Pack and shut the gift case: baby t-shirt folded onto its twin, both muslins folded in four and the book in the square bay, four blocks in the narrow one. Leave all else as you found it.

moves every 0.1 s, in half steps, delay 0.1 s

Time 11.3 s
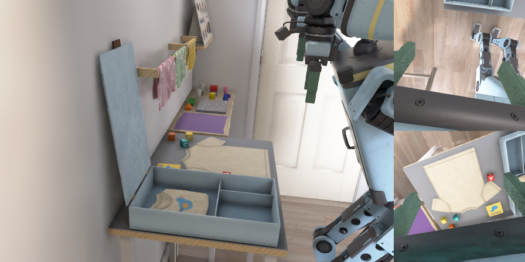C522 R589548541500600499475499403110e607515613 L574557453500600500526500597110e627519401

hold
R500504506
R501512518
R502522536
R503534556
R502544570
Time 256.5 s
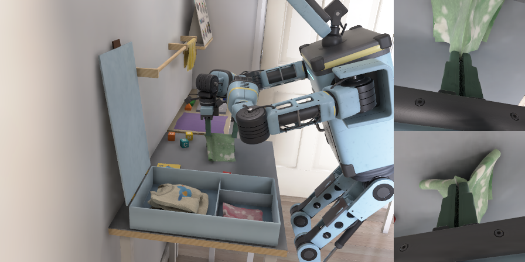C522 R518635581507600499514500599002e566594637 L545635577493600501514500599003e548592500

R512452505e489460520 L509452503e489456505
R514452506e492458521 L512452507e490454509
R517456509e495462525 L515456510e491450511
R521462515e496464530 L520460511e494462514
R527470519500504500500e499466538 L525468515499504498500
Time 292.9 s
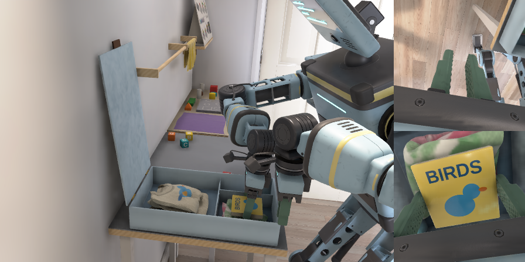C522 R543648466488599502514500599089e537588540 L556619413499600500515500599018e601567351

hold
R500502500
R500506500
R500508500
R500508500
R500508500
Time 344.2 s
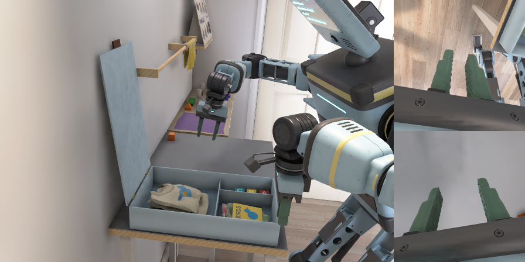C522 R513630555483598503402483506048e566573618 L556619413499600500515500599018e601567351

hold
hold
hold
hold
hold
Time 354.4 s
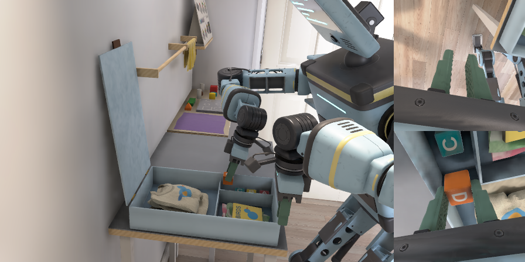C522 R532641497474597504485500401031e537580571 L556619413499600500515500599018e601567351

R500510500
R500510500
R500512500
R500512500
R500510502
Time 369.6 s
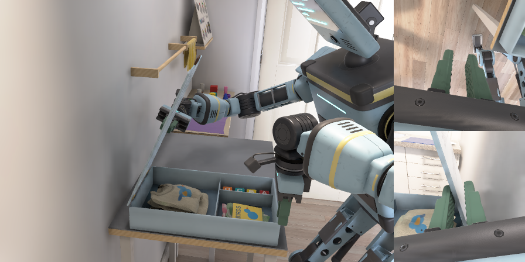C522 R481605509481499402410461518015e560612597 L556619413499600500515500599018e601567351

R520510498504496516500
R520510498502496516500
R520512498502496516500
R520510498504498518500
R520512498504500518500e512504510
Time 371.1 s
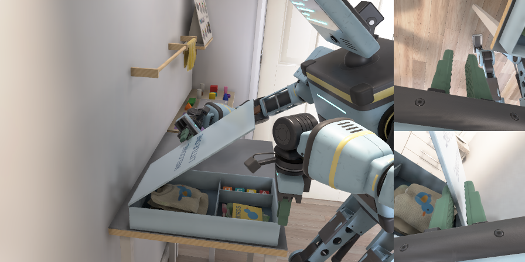C522 R496616507487501401437423507015e570620600 L556619413499600500515500599018e601567351

R512518498504498516500
R512518498504498516500
R512520498506498516500
R512520498506498516500
R512520498504498516500
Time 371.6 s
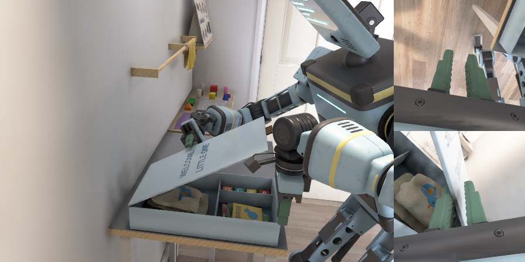C522 R500622506488505401452412501015e573622601 L556619413499600500515500599018e601567351

R510520498504498516500
R510520498506498516500
R508520498506500518500
R508520498504500518500
R508520500502500516500
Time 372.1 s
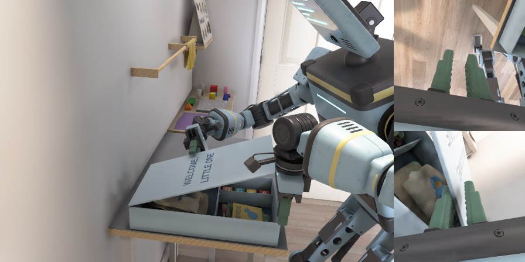C522 R503628505488509401467406495015e575625600 L556619413499600500515500599018e601567351

R506520500502500514500
R504516498504500510500
R502508500502500508500
R502502500
hold
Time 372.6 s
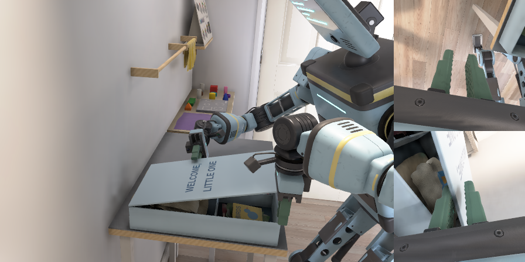C522 R505632505488510401477403493016e577627600 L556619413499600500515500599018e601567351

hold
hold
hold
L502496510500498504503
L506490520500496508513
L511480538500492514500
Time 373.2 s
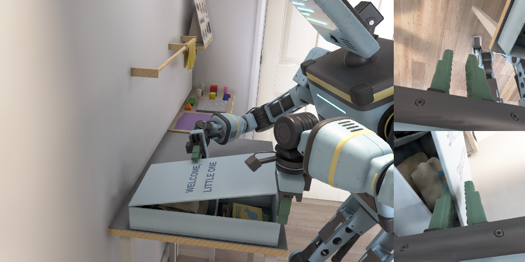C522 R505632505488510401477403493016e577626600 L556618415497600500514501599026e601567351

L515474554502488518510
L515474562502486520500
L513476566500488518508
L513482570500492508500e435476541
L514490572500496498509e429472550
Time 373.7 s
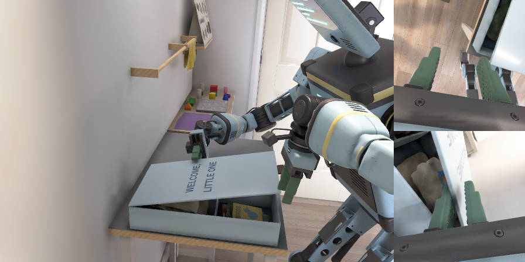C522 R505632505488510401477403493016e577626600 L560612430481598499503501600049e592563355

R500500500 L514496572500500492500
L512498574500502492508
L510496574500500494500
L512498574500500494508
L512500574500500494500
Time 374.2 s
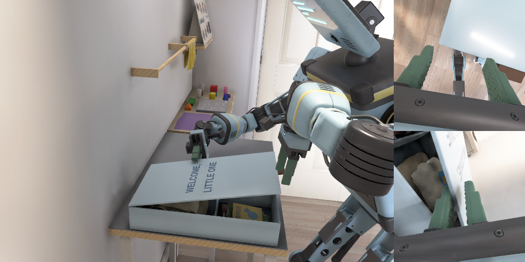C522 R505632505488510401477403493016e577626600 L563610452487599498503502600074e569557376

L512506572500500492500e451488571
L509512566
L509518560502500496500
L507518544
L505514526500500498500
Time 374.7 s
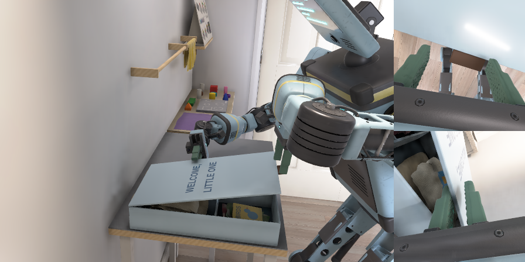C522 R505632505488510401477403493015e577627600 L566614469492600498503502600074e558557394

L502506512
hold
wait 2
L502500500500502498500
L504502500500504494500
L504504500502506490500
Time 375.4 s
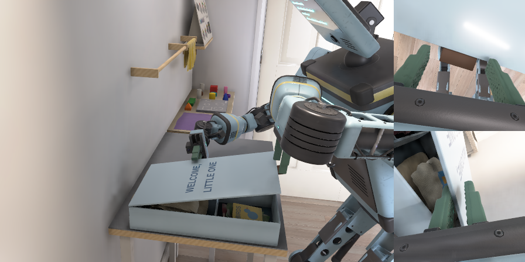C522 R505632505488510401477403493015e577626600 L567615470494600498504502600074e558558395

L506504500502506486497
L508504500500508484500
L508506500500508484500
L508506500502508484500
L508506500502508484500
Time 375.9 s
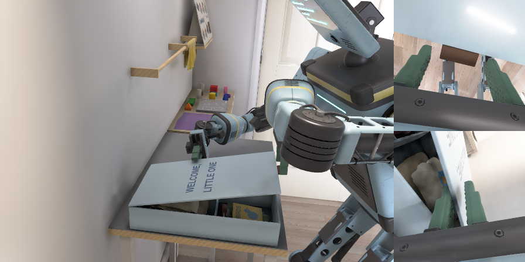C522 R505632505488510401477403493015e577626600 L568616470508600498511501599071e557562394

L506508500500506486500
L504512500498504490500
L504512498498502494500
L504510498500500496500
L502510500500500496500
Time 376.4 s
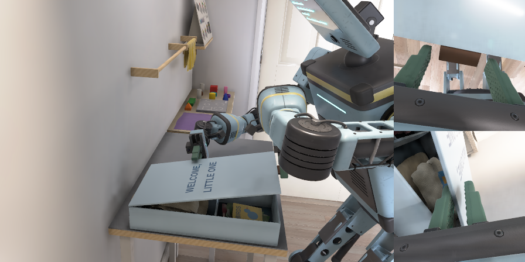C522 R505632505488510401477403493016e577626600 L570618470518598498515500599071e557566394

L502512500500500496500
L502512500500500496500
L502510500500500496500
L502508500
L502506500500500498500
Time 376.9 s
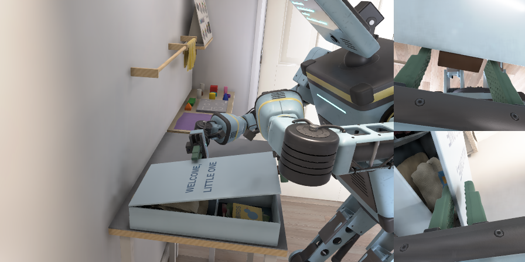C522 R505632505488510401477403493016e577626600 L570621470522598498515499599071e557568395

hold
hold
L500500500500500500494
hold
hold
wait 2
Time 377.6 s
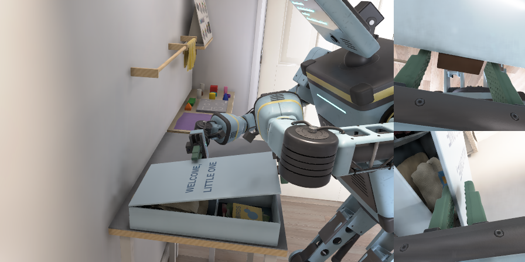C522 R505632505488510401477403493016e577626600 L570622470522597498515499599065e557569395

L500500500500500500495
hold
hold
L500500500500500500494
hold
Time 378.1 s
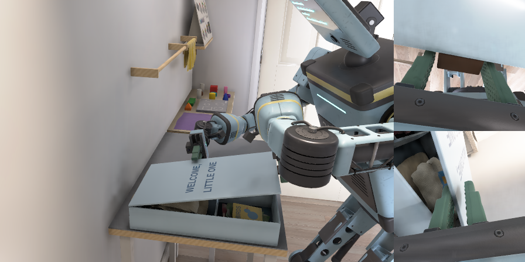C522 R505632505488510401477403493016e577626600 L570622470522597498515499599054e557569395

L502500500500500500494
hold
L502500500500500500494
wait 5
R500500500500500500503
R500502502500500500506
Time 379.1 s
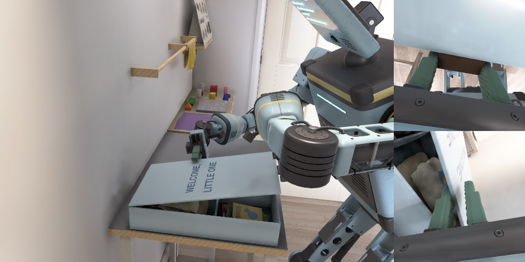C522 R505632505488510401477403493019e577626600 L570622470522598498515499599050e557569395

hold
R502504502
L500498500
hold
hold
R502500508
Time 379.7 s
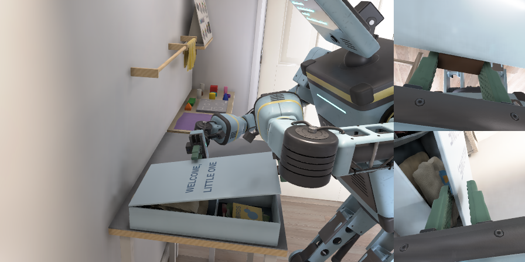C522 R505633506488510401477403493021e578627600 L570622470522597497515499599050e557569395

R502498520
R505498536e510486524
R509498548500500500505
R515496554
R517492556500500500514
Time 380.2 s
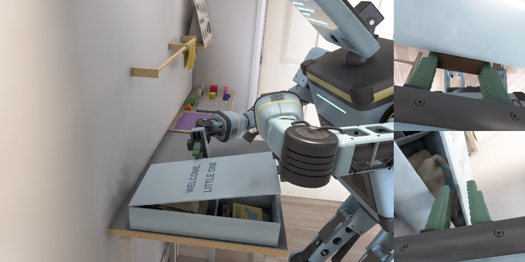C522 R506632514487510401477403493027e582624606 L570622470522597497515499599050e557569395

R521488554
R525486551500498500511
R529484551
R531482549500500500510e543490527
R535480545e548504517
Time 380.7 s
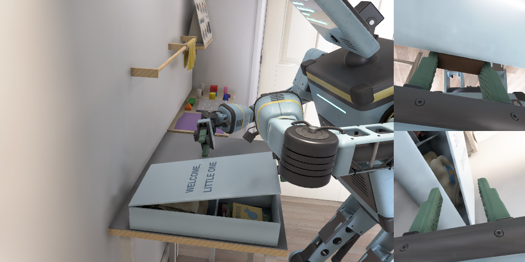C522 R513628529488510401477403493055e592619616 L570622470522597498515499599050e557569394

R537480541500500500509e548500517
R539480539e546498517
R539478539498500500509e548494517
R539480537e548496513
R539480533500498500503e544498509
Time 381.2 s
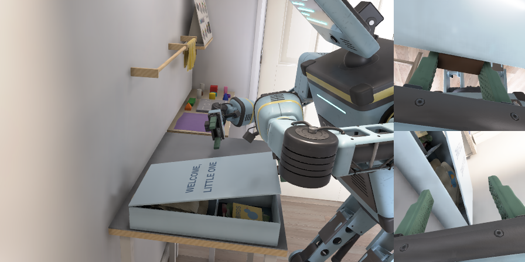C522 R523623540487510401477403493077e603618620 L570622470522597498515499599050e557569394

R528486523e532498507
R516490516500500500500
R508496508
hold
hold
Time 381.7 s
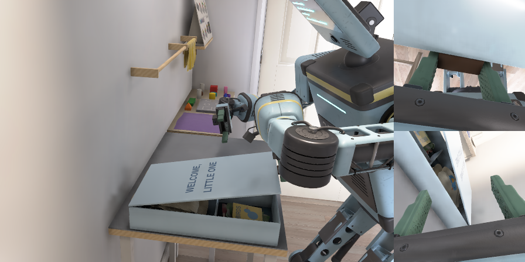C522 R529620546488510401477403493080e610617622 L570622470522597498515499599050e557569394

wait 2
L502502500
L502504500
L502506500
L502508500500500502500
L502508500
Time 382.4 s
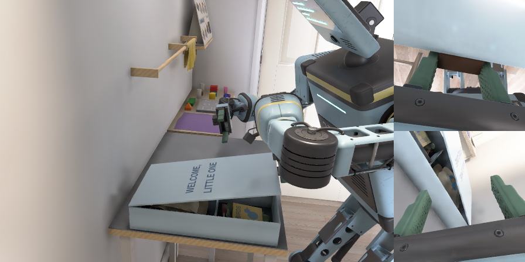C522 R529620546488510401477403493080e610617622 L571624470521598497515499599050e557570395

L502508500500500502500
L502510500
L502510500e500496500
L502508500500500502500e500496500
L502508500
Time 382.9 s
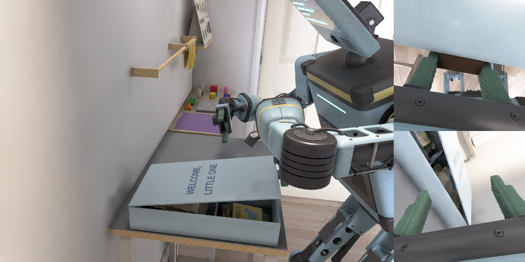C522 R529620546488510401477403493080e610617622 L571626470520598497514500599050e557570395

L502510500
L502508500500500502500
L502508500
L502508500502500502500
L502510500
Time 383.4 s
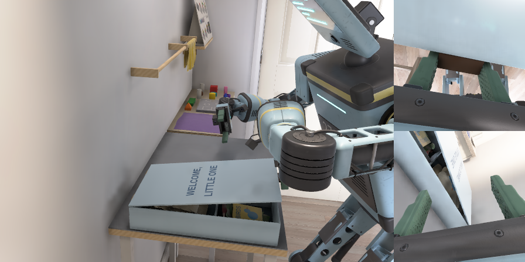C522 R529620546488510401477403493080e610617622 L571629470518598497514500599049e557571395

L502510500
L502510500502502502500
L502508500
L502508500
L502508500
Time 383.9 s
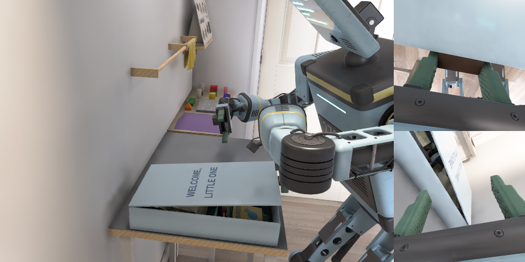C522 R529620546488510401477403493080e610617622 L572631470516599498514500599049e557573395

L502510500502502502500
L502510500
L502508500
L502508500
L502510500502500502500
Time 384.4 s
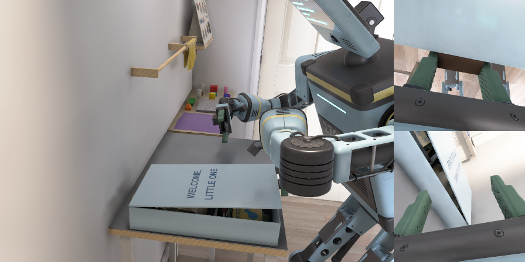C522 R529620546488510401477403493080e610617622 L572634470515599498514500599049e557574395

L502508500
hold
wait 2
L502502500
L502506500
L502508500500502500500
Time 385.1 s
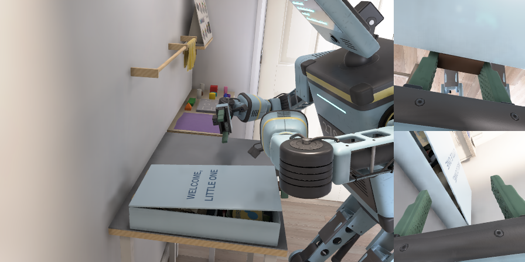C522 R529620546488510401477403493080e610617622 L572636470514599498514500599049e557575395

L502508500
L502510500502502502500
L502510500
L502508500
L502508500502502502500
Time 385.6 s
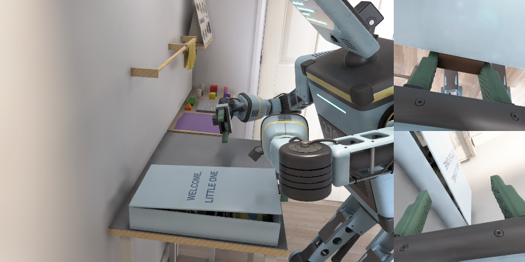C522 R529620546488510401477403493080e610617622 L572639470513599498514500599049e557577395

L502510500
L502510500
L502510500500500500500
L502508500500500502500
L502508500
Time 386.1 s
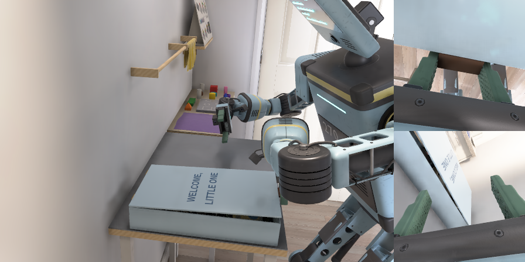C522 R529620546488510401477403493080e610617622 L572642470511599498514500599049e557578395

L502510500
L502510500502502502500
L502508500
L502508500
L502510500
